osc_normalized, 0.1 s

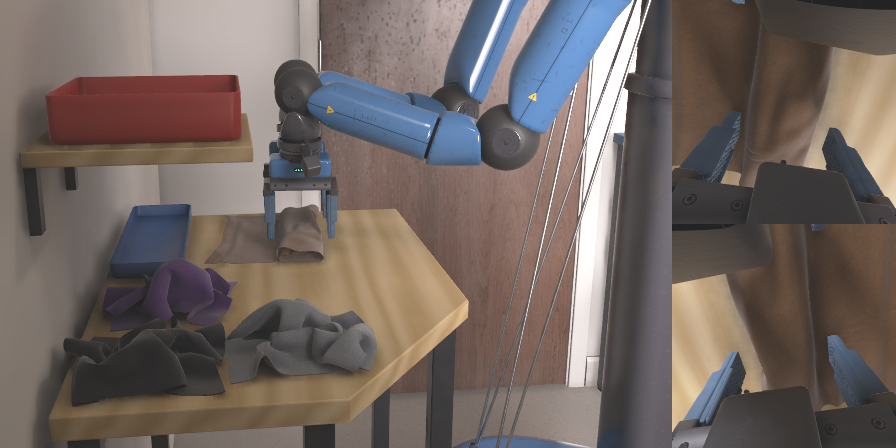R 515 -73 32, 1 9 -100, 100 -8 0, 86. L 520 44 31, -1 -8 -100, -100 8 0, 86. Base. Camera 638 1354 402, -13 -96 -27, -99 13 0

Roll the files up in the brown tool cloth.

[0.002, -0.001, -0.004, 0.000, 0.000, 0.000, -0.84, 0.002, 0.000, -0.010, 0.000, 0.000, 0.000, -0.83, 0.000, 0.000, 0.000]
